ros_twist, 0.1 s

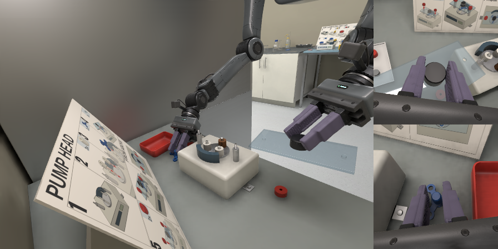R 646 -161 847, 78 24 -58, 30 -96 0, 24. L 606 213 1003, 73 -38 -57, -47 -88 0, 33. Base. Camera 963 338 1199, -55 -73 -41, -76 64 -12

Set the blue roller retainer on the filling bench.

right_twist: {linear: {x: 0.000, y: 0.000, z: 0.040}, angular: {x: 0.00, y: 0.00, z: 0.00}}
right_gripper: {position: 0.034}
left_twist: {linear: {x: 0.000, y: 0.000, z: 0.000}, angular: {x: 0.00, y: 0.00, z: 0.00}}
left_gripper: {position: 0.024}
cmd_vel: {linear: {x: 0.000, y: 0.000}, angular: {z: 0.00}}
